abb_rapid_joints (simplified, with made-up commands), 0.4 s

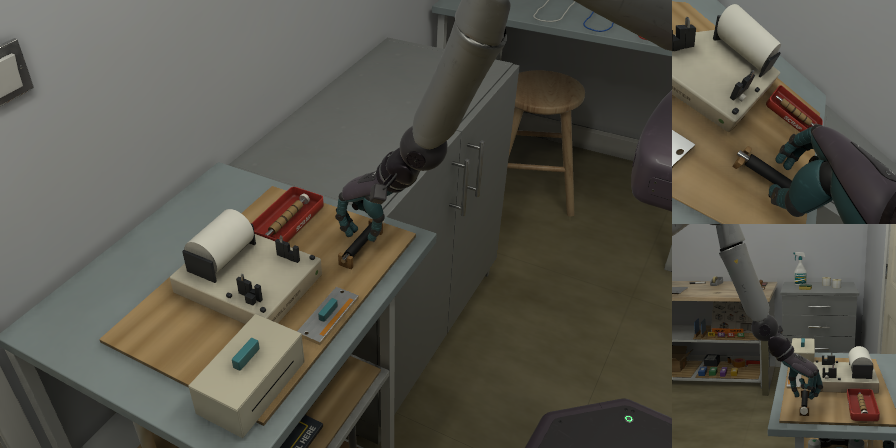R joints -34 68 -12 94 21 -16 8, 572 200 892, 0 0 -100, 100 6 0, 27, tips 15 25 124, 23 68 125, 6 67 126, -10 40 66, -22 39 60. Torso joints 882. Camera -15 1057 1732, 47 -63 -62, -82 -57 -5
MoveAbsJ [-33.8,68.4,-12.4,93.8,20.5,-15.6,7.8], v10, fine, tool0;
g_MoveTo 27.4;
Set_thumb [14.9,25.1,124.5];
Set_index [23.4,67.9,125.5];
Set_middle [6.4,67.1,125.8];
Set_ring [-10.0,40.2,66.0];
Set_little [-21.6,38.8,59.7];
Set_torso [881.8];

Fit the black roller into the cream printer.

MoveAbsJ [-33.3,71.1,-11.9,92.1,20.5,-16.8,8.0], v50, fine, tool0;
g_MoveTo 14.2;
Set_thumb [15.0,31.6,124.5];
Set_index [23.4,60.2,125.5];
Set_middle [6.4,59.7,125.8];
Set_ring [-10.0,40.3,65.6];
Set_little [-21.3,38.8,59.8];
